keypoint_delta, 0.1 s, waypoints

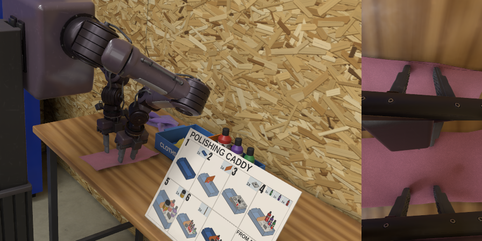R -130 828 1566, -18 96 23, 79 0 62, 42. L -190 830 1637, 4 100 -6, 78 0 62, 41. Base. Camera 846, 3 39 92, 100 -8 0

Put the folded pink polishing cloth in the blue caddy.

R500499500 L500501500500500500500500500 B500500500
